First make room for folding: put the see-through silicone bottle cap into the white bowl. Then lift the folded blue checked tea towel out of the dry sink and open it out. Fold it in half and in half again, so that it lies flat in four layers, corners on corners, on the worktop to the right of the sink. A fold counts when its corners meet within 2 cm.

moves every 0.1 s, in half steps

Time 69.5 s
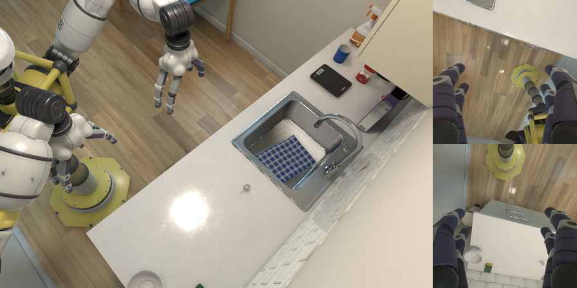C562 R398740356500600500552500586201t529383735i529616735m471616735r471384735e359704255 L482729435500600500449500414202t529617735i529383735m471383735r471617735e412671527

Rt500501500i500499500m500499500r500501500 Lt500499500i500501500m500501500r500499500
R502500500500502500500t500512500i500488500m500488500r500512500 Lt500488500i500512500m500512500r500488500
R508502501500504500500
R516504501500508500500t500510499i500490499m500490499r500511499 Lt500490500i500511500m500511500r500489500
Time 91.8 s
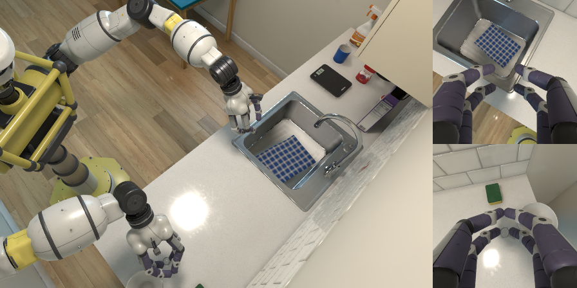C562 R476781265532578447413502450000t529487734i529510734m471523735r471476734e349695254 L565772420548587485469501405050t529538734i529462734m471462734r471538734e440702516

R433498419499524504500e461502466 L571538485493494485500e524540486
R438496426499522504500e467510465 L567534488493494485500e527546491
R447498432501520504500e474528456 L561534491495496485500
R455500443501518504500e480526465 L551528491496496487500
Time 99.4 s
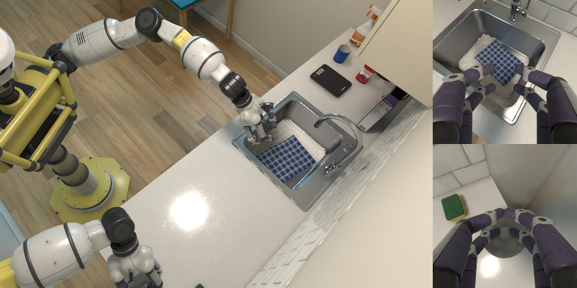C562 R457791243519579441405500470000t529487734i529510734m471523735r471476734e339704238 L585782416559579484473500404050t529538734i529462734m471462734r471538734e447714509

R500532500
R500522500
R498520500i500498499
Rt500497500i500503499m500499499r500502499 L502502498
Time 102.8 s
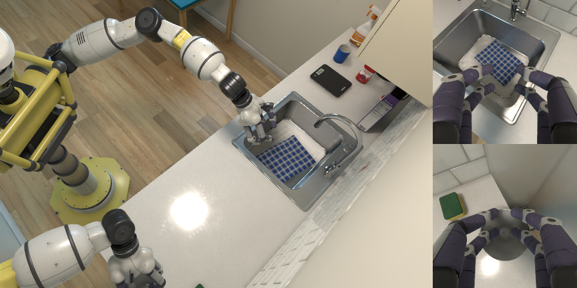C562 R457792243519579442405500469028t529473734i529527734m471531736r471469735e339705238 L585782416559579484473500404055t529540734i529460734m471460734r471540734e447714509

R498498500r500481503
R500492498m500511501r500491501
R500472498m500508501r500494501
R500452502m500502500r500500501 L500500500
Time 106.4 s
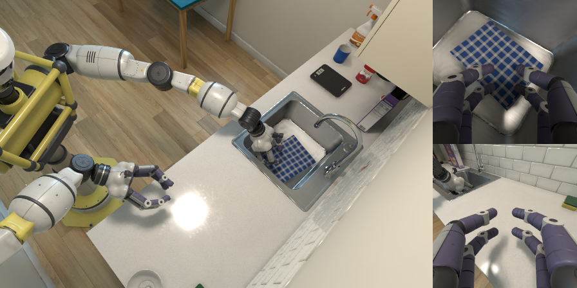C562 R468784339590542489487500401036t529469734i529531734m471531734r471469734e350699250 L608838412555582485474500403055t529540734i529460734m471460734r471540734e456761476

L500532500
L500528500
L500524500
L500518500
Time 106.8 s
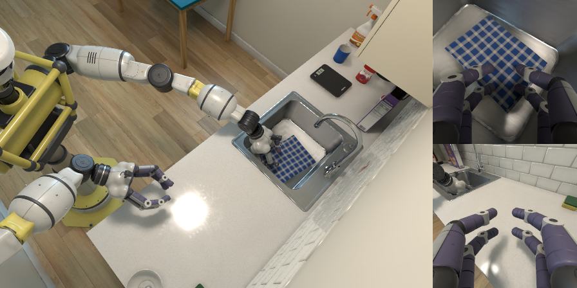C562 R468784339590542489487500401036t529469734i529531734m471531734r471469734e350699250 L608844412555582485474500403055t529540734i529460734m471460734r471540734e456764476

L500514500
L500508500
hold
hold
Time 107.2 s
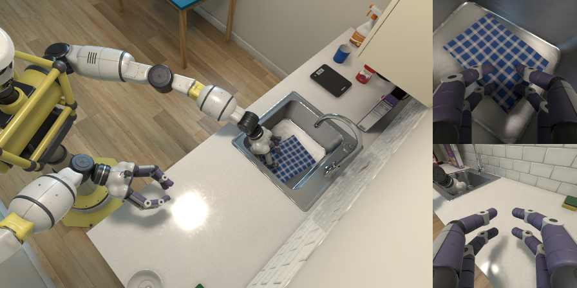C562 R468784339590542489487500401036t529469734i529531734m471531734r471469734e350699250 L608845412555582485474500403055t529540734i529460734m471460734r471540734e456765476

L502506500
hold
L500506500t500492498i500512497m500511497r500488497
Lt500497500i500503500m500503500r500497500
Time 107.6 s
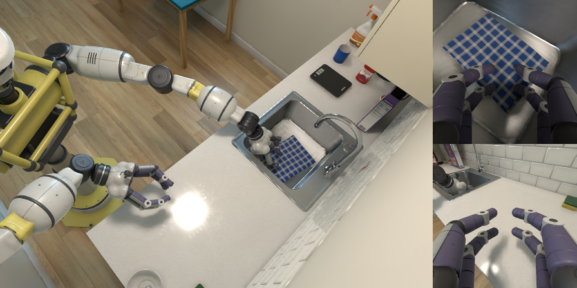C562 R468784339590542489487500401036t529469734i529531734m471531734r471469734e350699250 L608846412555582485474500404045t529536733i529466733m471465733r471535733e456765475

Lt500488497i500517496m500517496r500483496
Lt500502501i500496502m500497502r500503502
Lt500500501i500500501m500500501r500500501
Lt500504502i500494502m500494503r500506502
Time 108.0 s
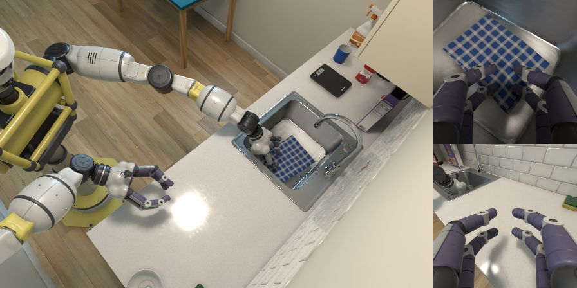C562 R468784339590542489487500401036t529469734i529531734m471531734r471469734e350699250 L608846412555582485474500403042t529534734i529467734m471468733r471532734e456765476

Lt500498500i500504500m500501501r500498500
Lt500488496i500519494m500517495r500482495
Lt500495499i500507498m500506499r500494499
Lt500487496i500518494m500519494r500482494
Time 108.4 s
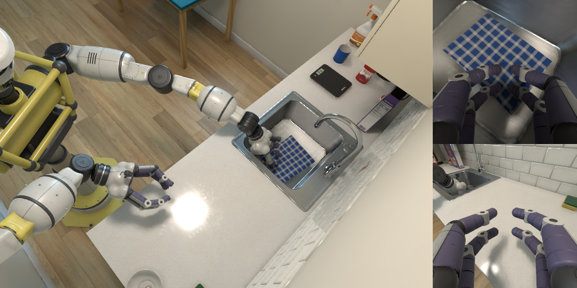C562 R468784339590542489487500401036t529469734i529531734m471531734r471469734e350699250 L608846412555582485474500403023t529527732i529479731m471478731r471522731e456765476

Lt500505503i500489504m500489504r500510504
Lm500485505r500512504
Lt500506503i500489504m500488505r500511504
Lm500493503r500505502
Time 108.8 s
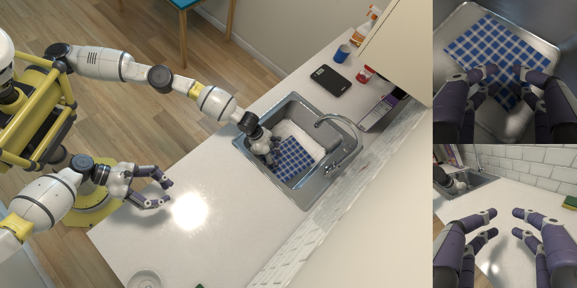C562 R468784339590542489487500401036t529469734i529531734m471531734r471469734e350699250 L608846412555582485474500404034t529530735i529470734m471472734r471529734e456765476

Lr500502501
Lt500496499i500504499m500503499r500496499
Lt500486495i500520493m500519493r500480493
Lt500495498i500506498m500506498r500493498
Lt500487495i500518493m500519493r500481493
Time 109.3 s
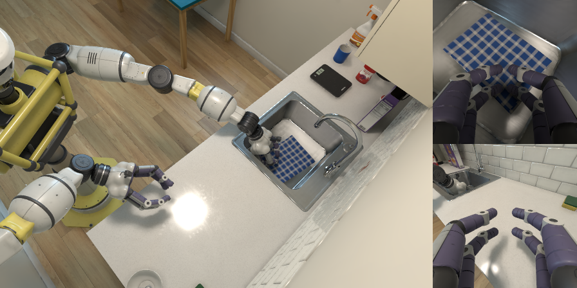C562 R468784339590542489487500401036t529469734i529531734m471531734r471469734e350699250 L608846412555582485474500403011t529520731i529483730m471483730r471517730e456766476

Lt500506503i500490504m500490504r500510504
Li500490505m500488506r500512505
Lt500507504i500492505m500491505r500508505
Lt500496499i500506498m500505499r500495499
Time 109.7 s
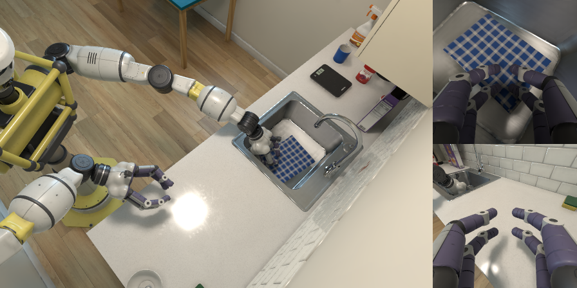C562 R468784339590542489487500401036t529469734i529531734m471531734r471469734e350699250 L608846412555582485474500403023t529525734i529476734m471478734r471523734e456765476

Lt500497499i500505498m500503499r500496499
Lt500489496i500515494m500515495r500485494
Lt500498500i500503500m500503500r500496499
Lt500488496i500516494m500517493r500482493
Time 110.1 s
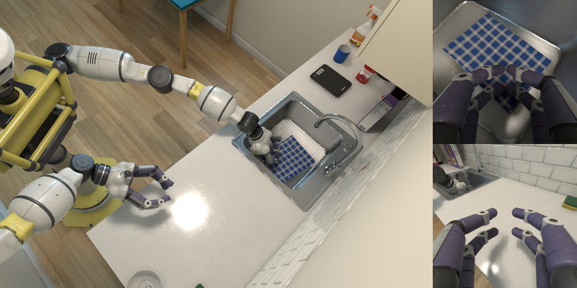C562 R468784339590542489487500401036t529469734i529531734m471531734r471469734e350699250 L608846412555582485474500403002t529516732i529488730m471488731r471512730e456765476

Lt500502501i500497502m500499501r500502502
Lt500493498i500509497m500511496r500490497
Lt500502502i500496503m500498502r500502502
Lt500492497i500511496m500512495r500488495
Lt500502501i500497502m500499501r500501501
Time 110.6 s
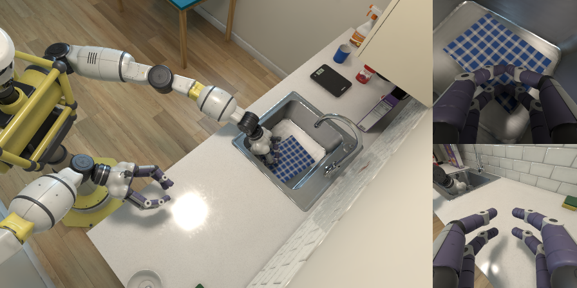C562 R468784339590542489487500401036t529469734i529531734m471531734r471469734e350699250 L608846412555582485474500403000t529513732i529491731m471490732r471510732e456765476

Lt500494498i500508497m500510496r500490496
Lt500501501i500499501m500500501r500500501
Lt500490496i500514494m500515493r500485493
Lt500502503i500493504m500495503r500505503
Lt500496499i500506499m500507498r500493498
Lt500500502i500498503m500499503r500501503
Lt500497501i500501502m500501502r500499502
Li500502502m500501502r500498502
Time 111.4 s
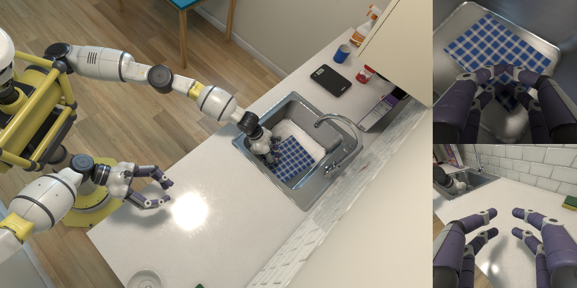C562 R468784339590542489487500401036t529469734i529531734m471531734r471469734e350699250 L608846412555582485474500403000t529512735i529489735m471489734r471511735e456765476

L500502500t500495500i500505500m500504500r500496500
L502500500t500494499i500506499m500505500r500494500
L502496500t500493499m500506499
L500488500t500485493i500522490m500520490r500479490
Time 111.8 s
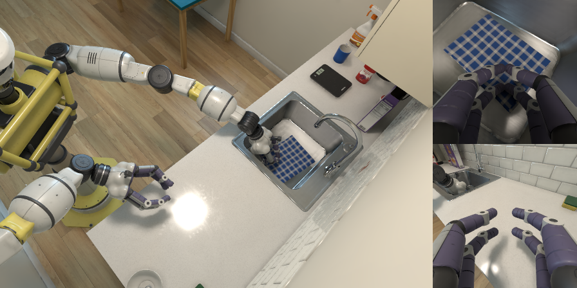C562 R468784339590542489487500401036t529469734i529531734m471531734r471469734e350699250 L608845412555582485474500404000t529510736i529489736m471489736r471510736e456765475

L500480502t500471484i500542476m500541477r500459476
L500474502t500460475i500557462m500555463r500445462
L500476498
L500478498t500461477i500556463m500554464r500446464
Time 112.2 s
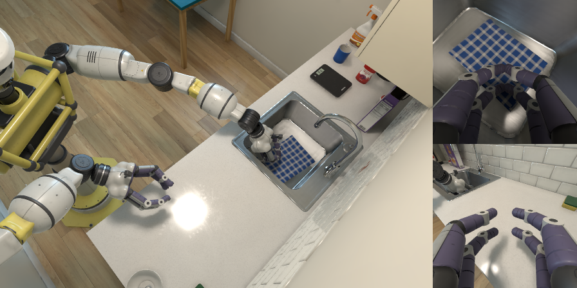C562 R468784339590542489487500401036t529469734i529531734m471531734r471469734e350699250 L608840413555582485474500403000t529508735i529490735m471491735r471509735e456762477

L500482498t500501499i500501499m500500499r500500499
L500488500t500502500i500499500m500499500r500502500
L500494500t500498498i500504497m500504497r500497497
Lt500481490i500527485m500528485r500473485
Lt500485492i500522489m500522489r500478489
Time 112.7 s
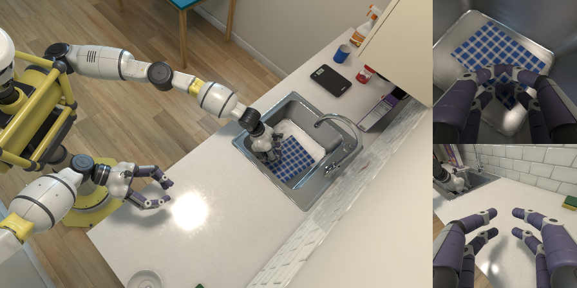C562 R468784339590542489487500401036t529469734i529531734m471531734r471469734e350699250 L608838413555582485474500403000t529510734i529490734m471490734r471510734e456761477

Lt500492496i500512495m500512495r500488495
Lt500499499i500503499m500503499r500497499
Lt500503499i500499499m500499499r500501499
Lt500515500i500485500m500485500r500514500
Lt500528501i500471501m500471501r500529501
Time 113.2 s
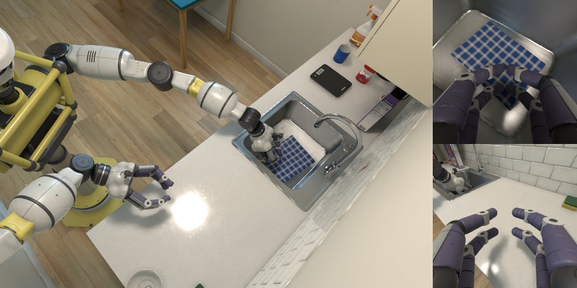C562 R468784339590542489487500401036t529469734i529531734m471531734r471469734e350699250 L608838413555582485474500403013t529521734i529482734m471482734r471518734e456761477

Lt500528501i500469501m500469501r500531501
Li500480500m500480500r500520500
Lt500505500i500492500m500492500r500508500
Lm500499500r500501500
Lt500499500i500501500m500501500
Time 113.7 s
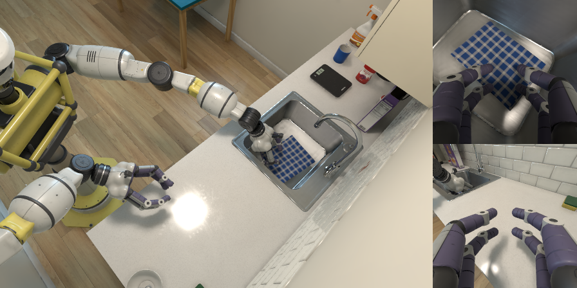C562 R468784339590542489487500401036t529469734i529531734m471531734r471469734e350699250 L608838413555582485474500403059t529543735i529458735m471457735r471543735e456761477

Lr500499500
Lt500499500m500501500r500499500
L500502498m500501500r500499500
hold
L500504500t500499500i500501500m500501500r500499500
L500504500m500501500
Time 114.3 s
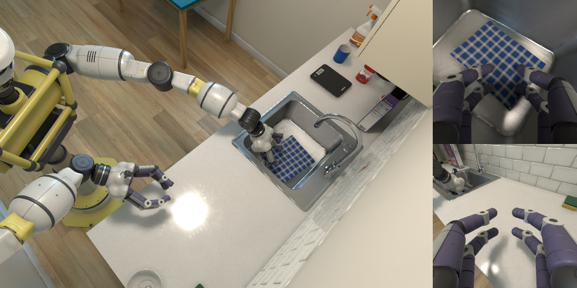C562 R468784339590542489487500401036t529469734i529531734m471531734r471469734e350699250 L608838412555582485474500403058t529541735i529458735m471458734r471542735e456761476

L500504500r500499500
L502504498
L502504500
L500506500
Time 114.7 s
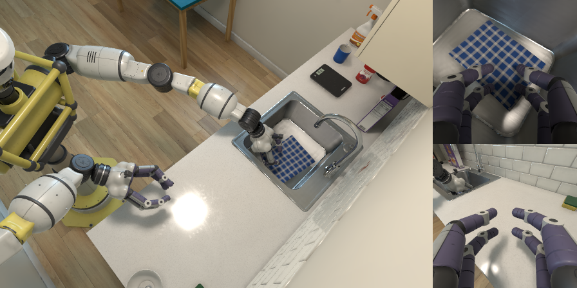C562 R468784339590542489487500401036t529469734i529531734m471531734r471469734e350699250 L609839412555582485474500404057t529541735i529458735m471459734r471541735e456762475

L500504502
L500504500
L502504500
L500504500
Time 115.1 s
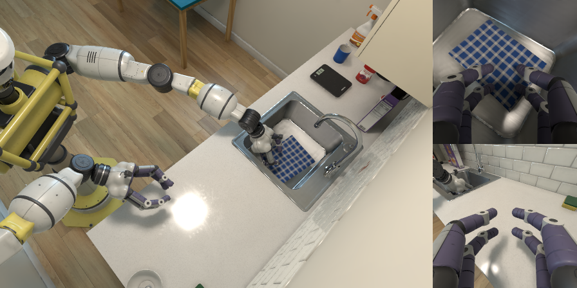C562 R468784339590542489487500401036t529469734i529531734m471531734r471469734e350699250 L609840412555582485474500404057t529541735i529458735m471459734r471541735e456763475

L500504500
L500504500
L502504498
L502504498
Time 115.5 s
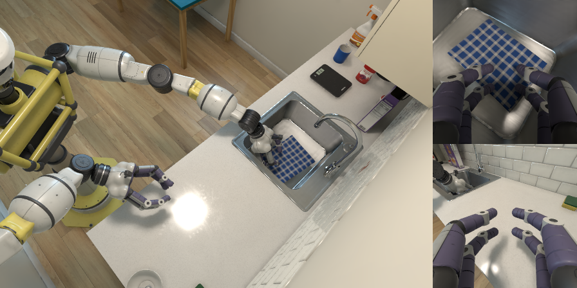C562 R468784339590542489487500401036t529469734i529531734m471531734r471469734e350699250 L609841412555582485474500404057t529541735i529458735m471459734r471541735e456763475

L500504500
L500504500
L500506500
L500512498
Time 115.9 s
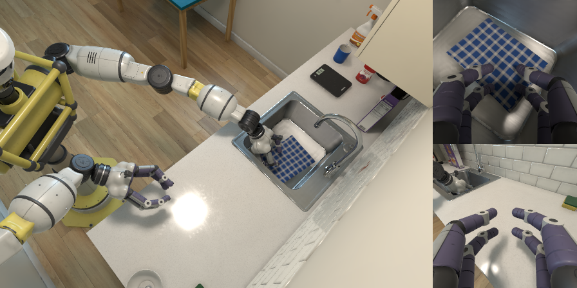C562 R468784339590542489487500401036t529469734i529531734m471531734r471469734e350699250 L609842412555582485474500403057t529541735i529458735m471459734r471541735e456764474

L500516500
L502518500e498506490
L502516500
L500512498
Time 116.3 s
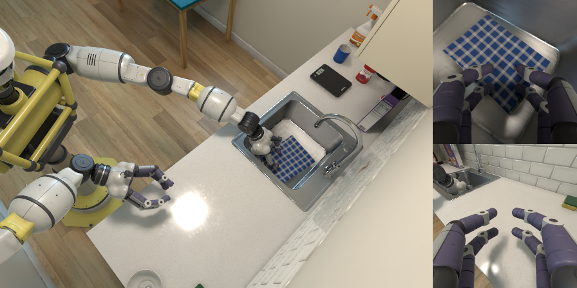C562 R468784339590542489487500401036t529469734i529531734m471531734r471469734e350699250 L609845412555582485474500403057t529541735i529458735m471459734r471541735e456766473

hold
L500506500
hold
hold
Lt500499500i500502500r500499500
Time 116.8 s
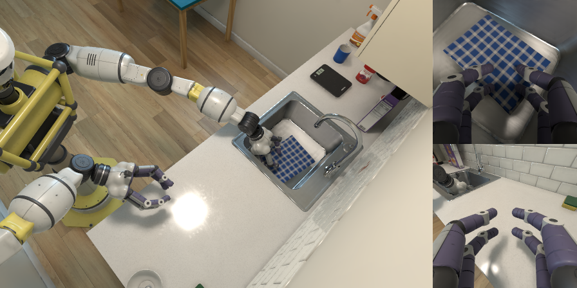C562 R468784339590542489487500401036t529469734i529531734m471531734r471469734e350699250 L609845412555582485474500403057t529541735i529458735m471459734r471541735e456766473

Lt500495499i500508498m500507499r500492498
Lt500497500i500504500m500503500r500497500
Lt500491498i500513497m500513497r500487497
Lt500499501i500500501m500502501r500499501
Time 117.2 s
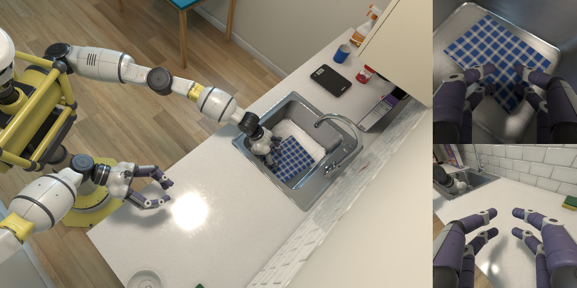C562 R468784339590542489487500401036t529469734i529531734m471531734r471469734e350699250 L609845412555582485474500403045t529536734i529466734m471464733r471536734e456766473

Lt500493499i500509498m500510498r500490498
Lt500502501i500498501m500497501r500503501
Lt500501500i500498501m500498501
Lm500496502r500505502
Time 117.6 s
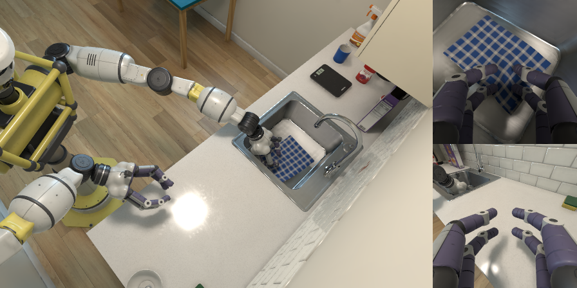C562 R468784339590542489487500401036t529469734i529531734m471531734r471469734e350699250 L609846412555582485474500403040t529534734i529468734m471468733r471533733e456766473

Lt500498500i500502500m500500501r500498501
Lt500490497i500514496m500511497r500486496
Lt500496499i500506498m500505499r500494498
Lt500502501i500496501m500498501r500503501
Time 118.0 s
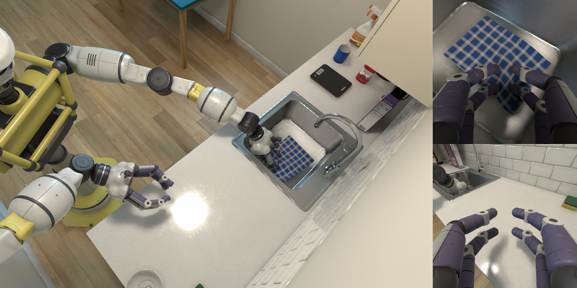C562 R468784339590542489487500401036t529469734i529531734m471531734r471469734e350699250 L609846412555582485474500403026t529528732i529476732m471473732r471525732e455766473

L500502498m500493503
Lt500501501i500499501m500497502r500501501
Lt500494499i500510498m500506499r500491498
Lt500497499i500504499m500503500r500496499
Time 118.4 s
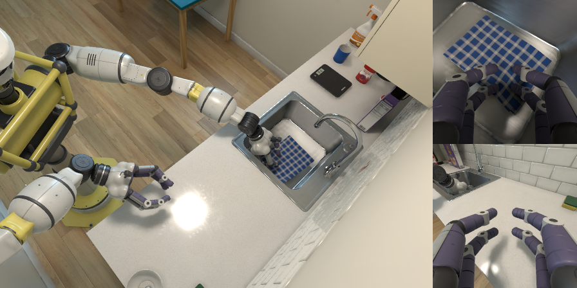C562 R468784339590542489487500401036t529469734i529531734m471531734r471469734e350699250 L609846412555582485474500403032t529530734i529472733m471472733r471528733e456766473

Lt500491498i500511497m500512497r500488497
Lt500502501i500495502m500497502r500505502
Lt500501501i500499501m500499501r500501501
L500502500i500494503m500494503r500506503
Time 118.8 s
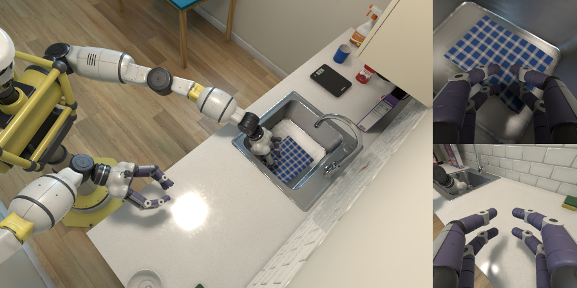C562 R468784339590542489487500401036t529469734i529531734m471531734r471469734e350699250 L609846412555582485474500404027t529528734i529475734m471477733r471525733e456766473

Lt500498500i500502500m500500501r500499500
Lt500491497i500513496m500511497r500488496
Lt500497499i500506498m500502500r500496499
Lt500502501i500496501m500495502r500504502
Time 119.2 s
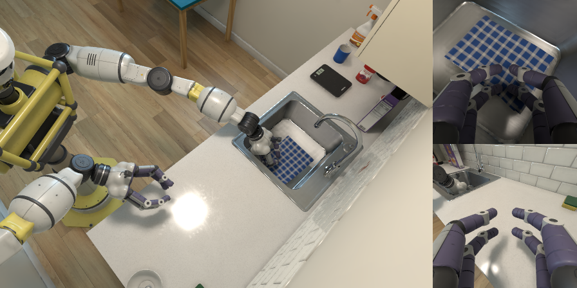C562 R468784339590542489487500401036t529469734i529531734m471531734r471469734e350699250 L609846412555582485474500404014t529522732i529482732m471482732r471518731e456766473

Li500494503m500494503r500506503
Lt500499500i500502500m500501501r500498500
Lt500499501i500499501m500496502r500502501
Lt500495499i500507498m500505499r500493498
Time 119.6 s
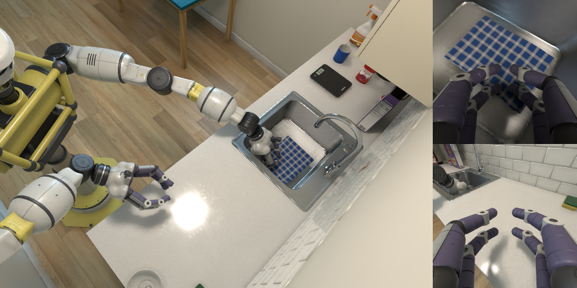C562 R468784339590542489487500401036t529469734i529531734m471531734r471469734e350699250 L609846412555582485474500403020t529524734i529478734m471480733r471522734e456766473

Lt500501501i500497501m500495502r500503501
Lm500494502r500504501
Lt500502501m500492503r500507502
Lm500492502
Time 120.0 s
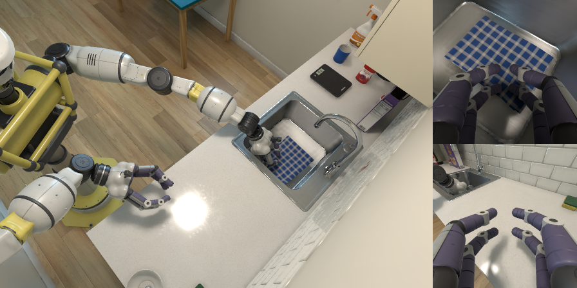C562 R468784339590542489487500401036t529469734i529531734m471531734r471469734e350699250 L609846412555582485474500404023t529525735i529476734m471478733r471524734e456766473

Lm500492502r500504501
Lm500493502r500503501
Lm500493503
hold
Lr500501501
hold
Lm500495502
L502504502r500499500
L502500502
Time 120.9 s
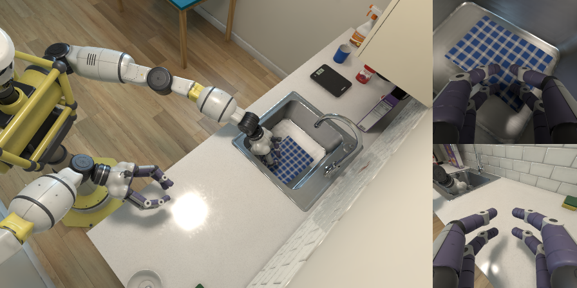C562 R468784339590542489487500401036t529469734i529531734m471531734r471469734e350699250 L609845412555582485474500403023t529525735i529476734m471474735r471526735e456766473

L502494500m500496502
L502486500500502500500
L502482498500504498500t500508500i500492500m500490500r500507499
L501484496500508498500t500516500i500483500m500485499r500516499
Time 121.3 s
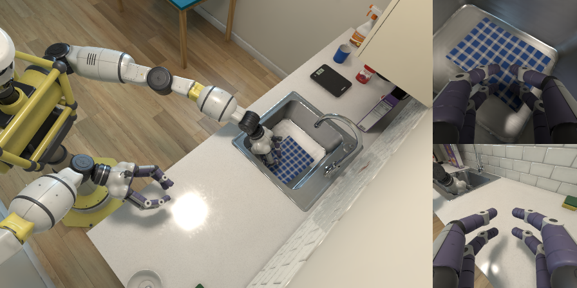C562 R468784339590542489487500401036t529469734i529531734m471531734r471469734e350699250 L609843411555582484473500404027t529527735i529474734m471469736r471527735e456764474

L499492496500510498500m500489498
L499498494500512498500m500495499r500509500
L501500494500512498500
L501498492498512498500
